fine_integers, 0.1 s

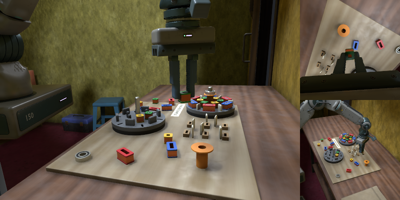R 601 -191 950, 0 0 -100, -95 -32 0, 20. Camera 578 -614 1042, -10 96 -25, 99 9 -5
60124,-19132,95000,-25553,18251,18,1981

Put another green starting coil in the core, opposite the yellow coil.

57587,-14910,96440,-25521,18304,110,0
